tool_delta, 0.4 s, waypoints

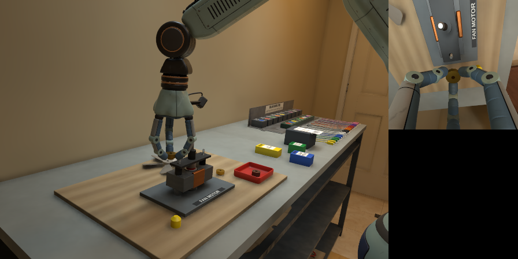R -41 213 635, 0 100 0, 22 0 -98, 21, tips 0 -19 146, 16 9 146, -16 9 146. Base. Camera 353, 2 24 97, 100 -7 0

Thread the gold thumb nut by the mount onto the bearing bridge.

R523481493500500448485t500508497i490494495m510494495 B500500500
